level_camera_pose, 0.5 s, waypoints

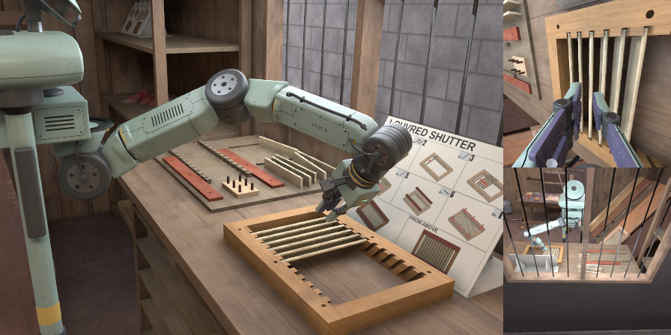R 176 432 984, -29 77 57, 35 64 -69, 14. Base. Camera 541, 0 32 95, 100 -1 0
R544608496471577557535564431014 B500500500

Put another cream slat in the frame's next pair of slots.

B552592499
